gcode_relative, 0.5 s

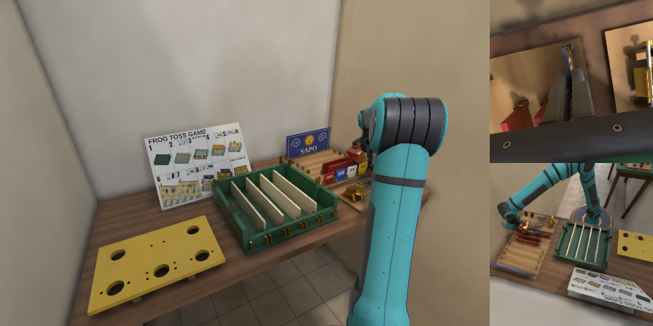R 566 -605 861, 0 -29 -96, -100 1 0, 5. Base. Camera -72 333 1354, 83 -36 -43, -43 -90 -6

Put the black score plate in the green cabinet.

G91 G1 X-0.5 Y1.0 Z31.2 A0.0 B0.0 C0.0 S0.1
